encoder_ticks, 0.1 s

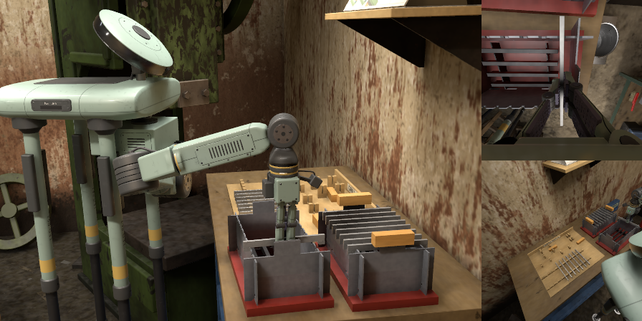R joints 88 108 -74 90 -72 105 -14, 620 -328 159, 0 0 -100, 36 -93 0, 5. Torso joints 611. Base. Camera 775 -1408 630, -22 94 -26, 98 22 -3
3045,3273,1208,3072,1231,3247,1889,5,611,0,0,2048

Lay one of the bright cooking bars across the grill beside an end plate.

3045,3273,1207,3072,1231,3246,1889,0,611,0,0,2048
